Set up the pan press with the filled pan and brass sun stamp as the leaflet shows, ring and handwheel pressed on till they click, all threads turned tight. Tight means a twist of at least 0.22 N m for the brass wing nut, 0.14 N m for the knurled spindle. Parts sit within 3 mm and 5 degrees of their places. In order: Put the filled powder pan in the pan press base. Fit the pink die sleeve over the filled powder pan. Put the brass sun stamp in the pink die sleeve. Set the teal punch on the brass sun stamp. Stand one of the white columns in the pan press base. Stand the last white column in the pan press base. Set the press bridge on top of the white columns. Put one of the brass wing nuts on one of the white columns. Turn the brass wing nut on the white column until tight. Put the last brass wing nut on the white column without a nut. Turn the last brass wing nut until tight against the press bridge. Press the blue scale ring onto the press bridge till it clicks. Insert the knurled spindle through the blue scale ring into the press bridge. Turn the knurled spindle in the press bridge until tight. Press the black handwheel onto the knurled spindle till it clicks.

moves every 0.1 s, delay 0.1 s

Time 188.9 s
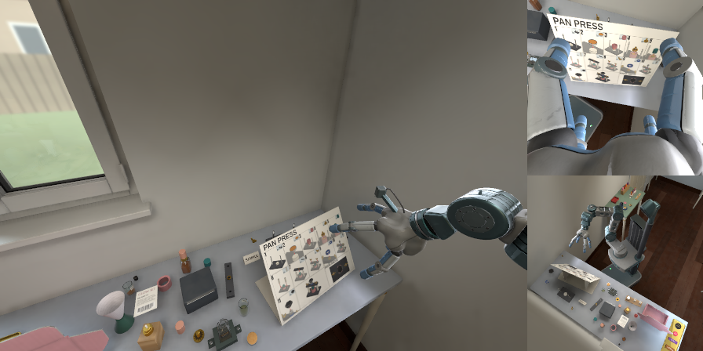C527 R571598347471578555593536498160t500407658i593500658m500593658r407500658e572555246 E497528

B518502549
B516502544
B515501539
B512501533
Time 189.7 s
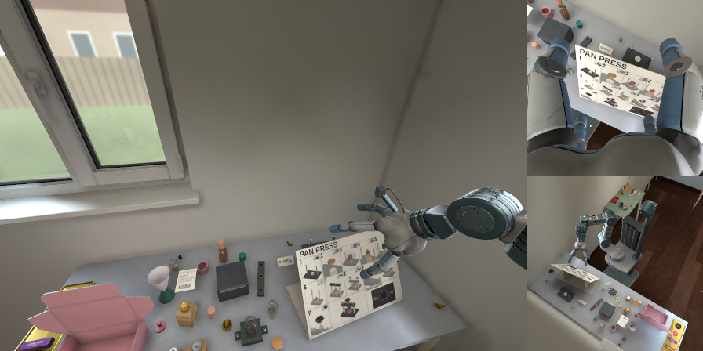C527 R571598347471578555593536498160t500407658i593500658m500593658r407500658e572555248 E497528

hold
hold
B500500500 E500501
E498516
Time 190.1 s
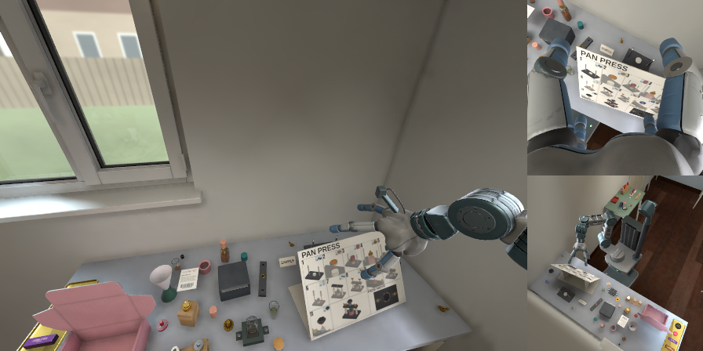C527 R571598347471578555593536498160t500407658i593500658m500593658r407500658e572555248 E497528

E495544
E492574
E490590
E491585
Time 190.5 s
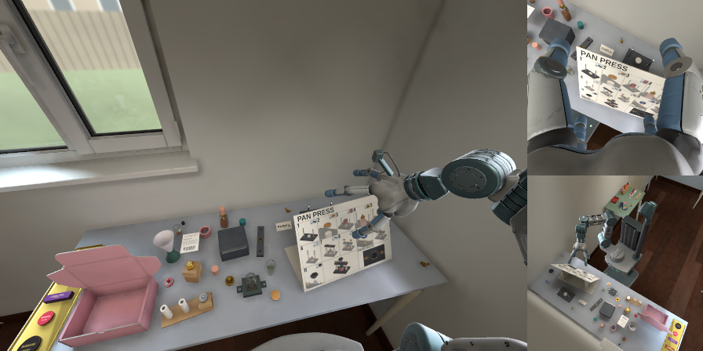C545 R567591352469578554593536501160t500407658i593500658m500593658r407500658e571549254 E495546

E494559
hold
hold
hold
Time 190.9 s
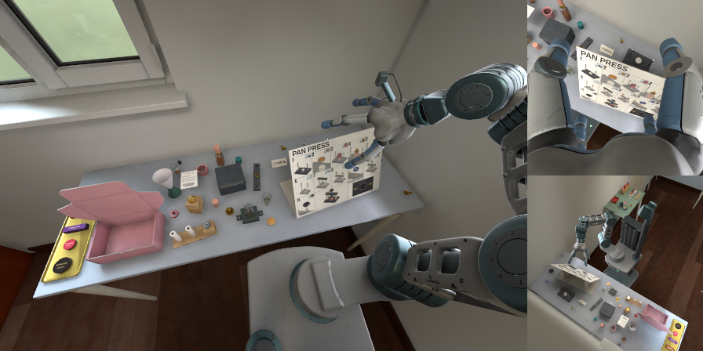C554 R565589356469578554593536502160t500407658i593500658m500593658r407500658e571546257 E494554

hold
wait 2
R495506498499499498500t500503500i497500500m500497500r503500500
R490513496498498497500t500512500i488500500m500488500r512500500
R486517494497497496500t500512500
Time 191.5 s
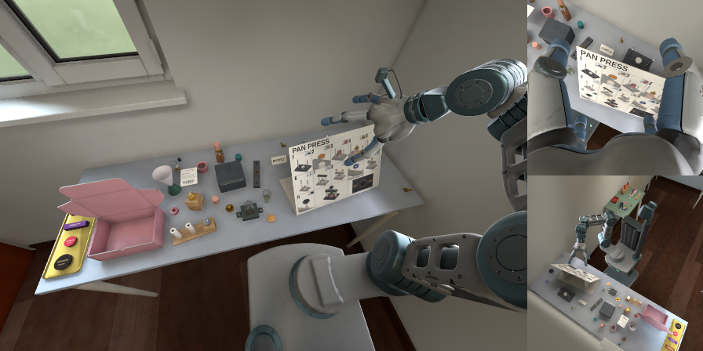C554 R564590355469579553594534503160t500409658i591500658m500591658r409500658e570547256 E494554

R485519493497496495500t500511499i489500499m500489499r511500499
R484520493497496495500t500511499i490500499m500490499r510500499
R484520493497496495500t500512500i489500500m500489500r511500500
R484519493496497495500t500513500i488500500m500488500r512500500
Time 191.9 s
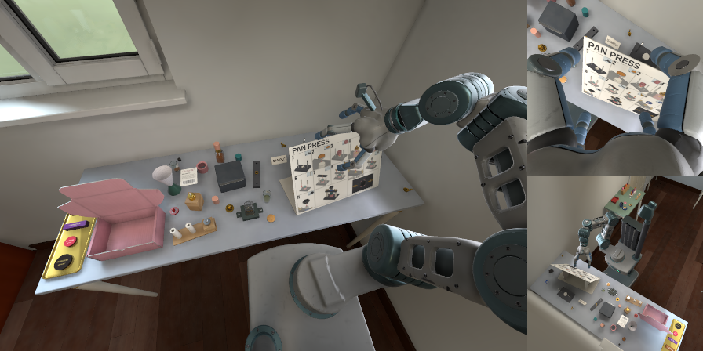C554 R557599353472583548596529506131t500426657i576500657m500576657r424500657e570550253 E494554

R484519493496497495500t500513500i488500500m500488500r512500500
R484519493497496495500t500512500i488500500m500488500r512500500
R484520493497496495500t500512500i488500500m500488500r512500500
R484520493496496495500t500512500i488500500m500488500r512500500
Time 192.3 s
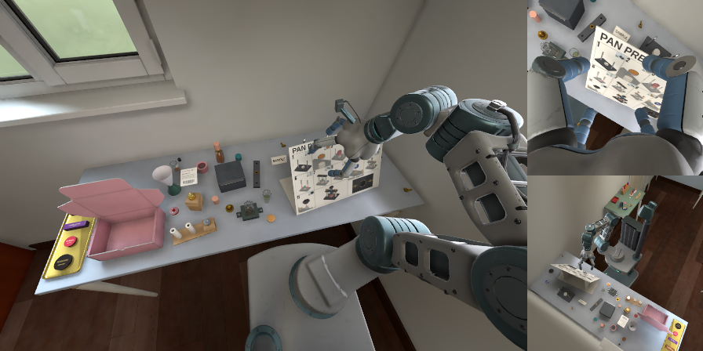C554 R550608349476588541597521511097t500444657i560500658m500560658r440500658e572554252 E494554

R484520493496496495500t500512500i488500500m500488500r512500500
R484519493496496495500t500512500i488500500m500488500r512500500
R484519493497496496500t500512500i488500500m500488500r512500500
R484519494497496496500t500512500i488500500m500488500r512500500
